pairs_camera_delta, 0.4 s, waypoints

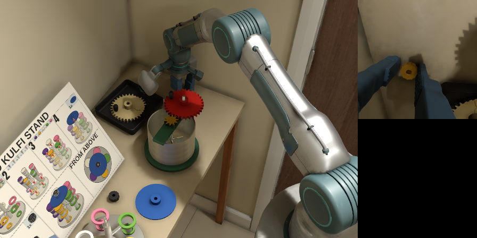R 0 -79 1665, 0 64 77, -74 51 -43, 35. Camera 1234, 0 -65 -76

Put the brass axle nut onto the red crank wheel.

position x=+0 y=+0 z=+0 rotation rx=+0.1 ry=+0.0 rz=+0.0 grip=-35
